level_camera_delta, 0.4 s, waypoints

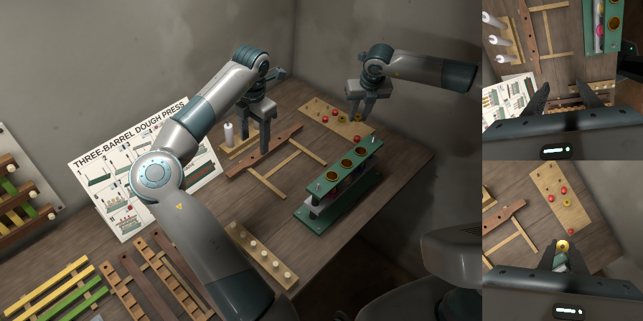R 344 828 914, -1 98 21, 100 0 1, 31. L -7 720 707, 0 100 0, 67 0 -74, 69. Base. Camera 997, -5 75 66, 100 6 0

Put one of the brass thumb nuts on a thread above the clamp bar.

R413465355499489500469 L500500500500500500500
